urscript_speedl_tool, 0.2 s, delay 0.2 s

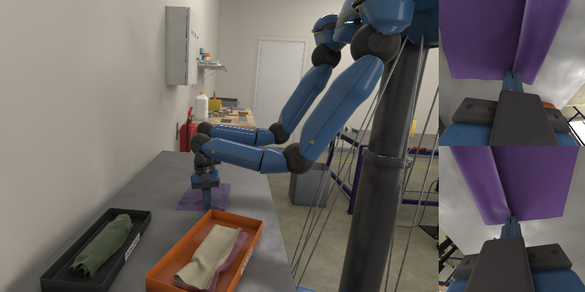R -3 446 1154, 20 98 -2, -98 20 8, 2. L -13 447 907, 17 99 -2, 98 -17 -7, 2. Base. Camera 469, 1 24 97, 100 -5 0

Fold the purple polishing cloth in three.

speedl(in_tool([0.002, 0.001, -0.002, 0.00, 0.00, 0.00]), a=5) # right
rq_move(212) # right
speedl(in_tool([0.000, -0.001, -0.002, -0.01, 0.02, 0.00]), a=5) # left
rq_move(212) # left
set_base([0.000, 0.000, 0.00])
